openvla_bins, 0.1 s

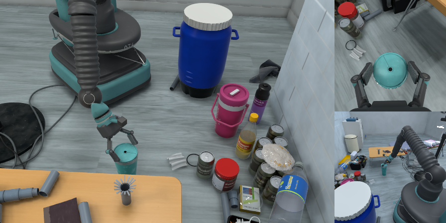R -147 143 1043, 48 83 28, -57 54 -62, 85. Camera 1015, 3 -74 -68

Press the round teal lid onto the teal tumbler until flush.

128 129 129 128 128 128 199
